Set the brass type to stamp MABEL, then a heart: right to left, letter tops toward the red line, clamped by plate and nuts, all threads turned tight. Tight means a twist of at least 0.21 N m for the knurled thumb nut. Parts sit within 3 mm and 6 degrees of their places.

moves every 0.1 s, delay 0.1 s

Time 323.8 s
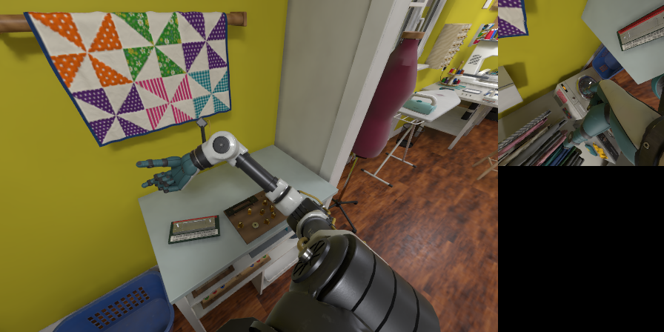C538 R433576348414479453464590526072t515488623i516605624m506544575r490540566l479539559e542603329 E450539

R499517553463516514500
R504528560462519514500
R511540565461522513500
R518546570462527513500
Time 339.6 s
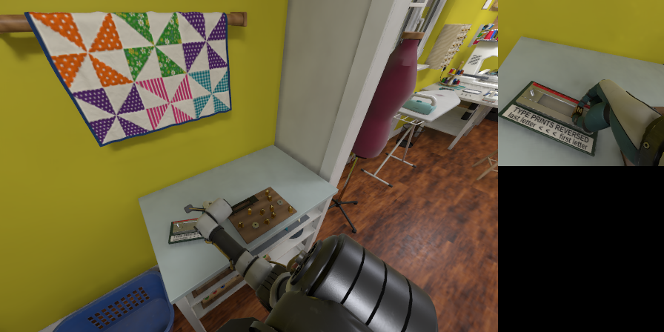C538 R452672381467594494483500599009t516531625i515564625m507545563r490543556l478542551e521627295 E450539

R518470505502499496500i500505500m500498507r500499504l500499503
R534475509502499491500t500499500m500498508l501498505
R547485513502499488500m500500506r500497504l500500503
R551495514502499487500m500501504r500498504
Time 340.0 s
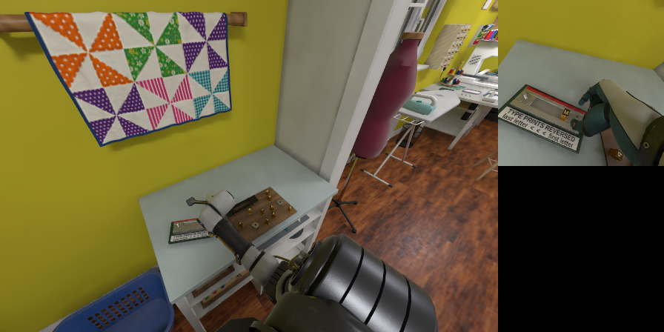C538 R460663384473596496482499598020t515522625i515571625m507543569r490542560l478540555e527626298 E450539

R552500515502499487500m500501503r500499504l500500502
R552500514503499486500
R552500514503499486500r500500502
R552501514503499486500l501500501
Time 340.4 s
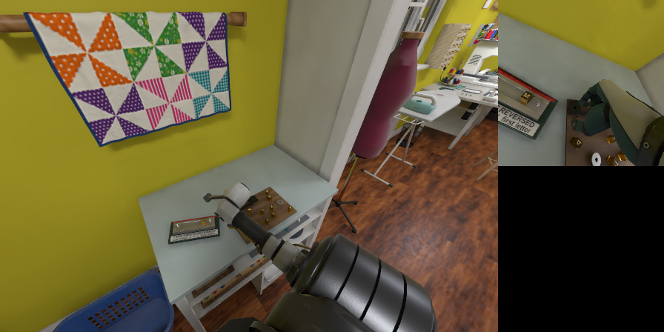C538 R481662390491600499481500598020t516523625i516571625m507543574r490540565l478540558e541622304 E450539

R552502515503499486500
R552502515503499486500
R552501515503499486500l500499501
R552502515503500486500
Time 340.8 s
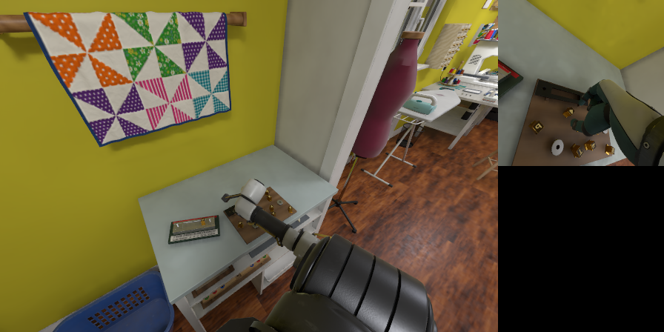C538 R504664396511599503479500598020t516523625i516571625m507543574r490540566l479540559e555616308 E450539

R550504514503500487500
R546506512503499488500
R530512508502499492500
R514517503501500496500
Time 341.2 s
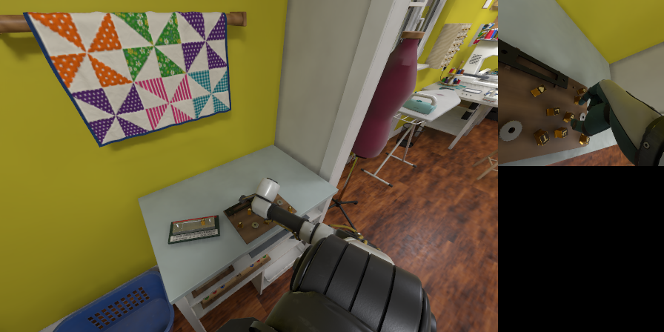C538 R523665402527596506479500598020t516523625i516571625m507543574r490540566l478539560e565609311 E450539

R503512500
hold
hold
hold
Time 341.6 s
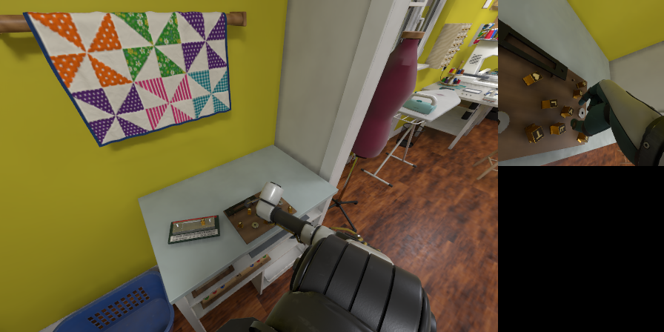C538 R529670403532594507478500598020t516523625i516571625m507543574r490540566l478539560e563610309 E450539

R499506500500499500500t499507499i499496500
R499514500
R499516500500499499500i500495500
R499513500t500504500i500495500
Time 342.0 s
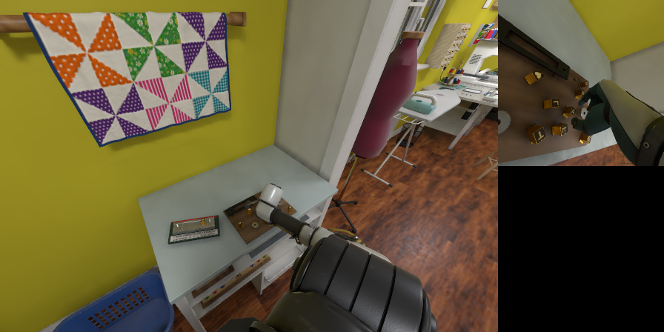C538 R529672403532594507478500597016t515526625i515569625m507543574r490540566l478539560e562612309 E450539

R499509500i500495500
R499505499t500503500i500495500
Rt500504500i501495500
Rt500504500i501494500
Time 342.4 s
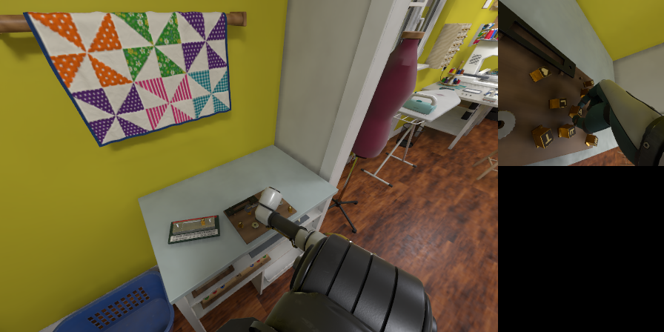C538 R529678404533594508477500597008t515531624i515563626m507543574r490540566l478539560e558614308 E450539

Rt500502499i500497499
Rt501506498i501493497m500500498r500500498l501500498
Rt502510497i502489496m500500497r500500497
R499497499t502511497l501501497
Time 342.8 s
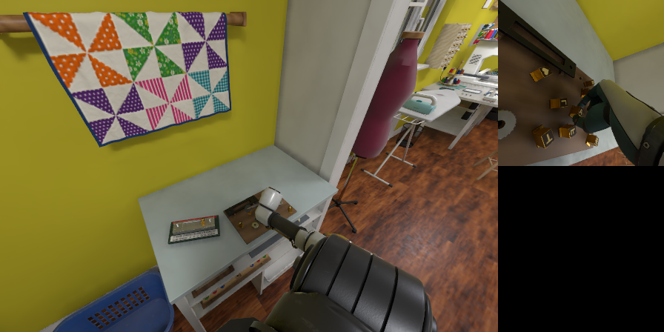C538 R529678404533594508477500597006t515531624i515561625m507543574r490540566l478539559e558614308 E450539

R499486499t501511497m500500497r500500497l501501497
R496475498m500500497r500500497
R482468495501500501500m500500497r500500497l500500498
R467469490m500500497r500500497l500500498
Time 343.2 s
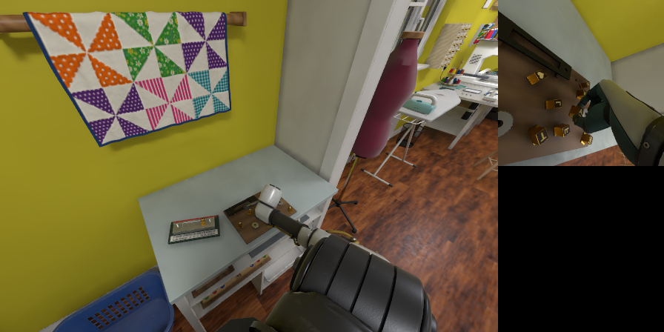C538 R528672403533594508477500597005t515532624i516560625m507544570r490540561l479540555e561612308 E450539

R454477487501501500500
R446487485501501500500m500500497r500501497l500501498
R443494484502501500500
R444496484502501500500m500500497l500501498
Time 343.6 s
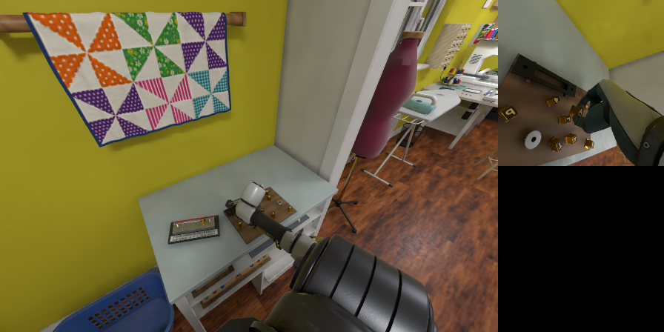C538 R509665398532594509478498598005t515532624i516560625m507544567r490540558l478540553e551618307 E450539

R445497484
R445496485501501500500m500501498r500501499
R445496484502501500500
R445495484502501501500
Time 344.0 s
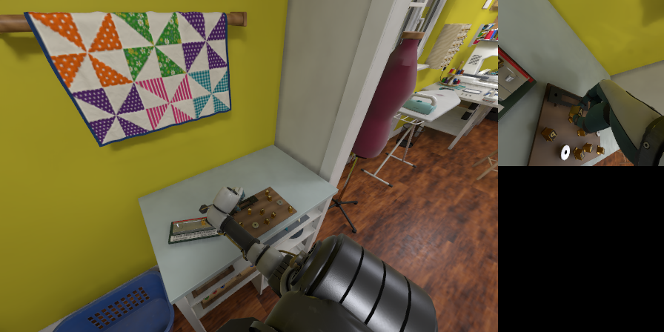C538 R487664392532594511480496598005t515532624i516560625m507544564r490541557l478541552e528625301 E450539

R445496483502501501500t502511497m500501499r500501499l500501499
R445495484502501501500
R445496483502501500500
R447497484502501500500
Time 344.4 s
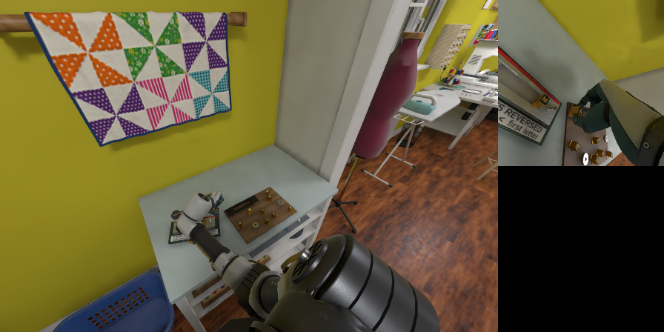C538 R464662386531594513481493598006t516532624i516561625m507545563r490542556l478542551e507625295 E450539

R453504485
R462511488501501501500
R479517493
R492518497
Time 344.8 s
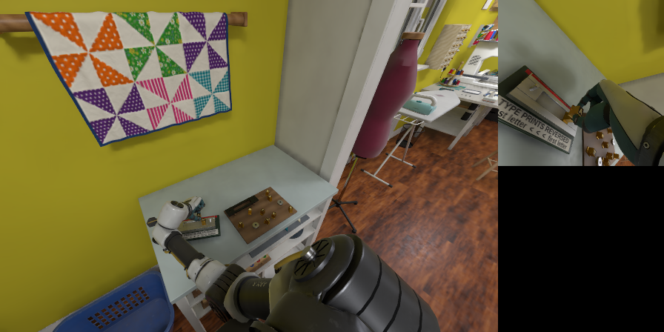C538 R446666381532594514483491598006t516532624i516561625m507545563r490542556l478542551e492620293 E450539

R500512499
hold
hold
R500498498
